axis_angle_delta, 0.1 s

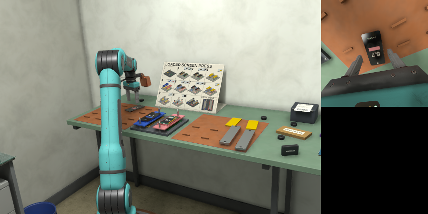R 815 130 65, 0 0 -100, 55 83 0, 73. Base. Camera -1101 -532 683, 92 23 -32, 22 -97 -7

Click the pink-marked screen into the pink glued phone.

position: 0.2 -0.2 -0.8
base: 0.0 0.0 0.0
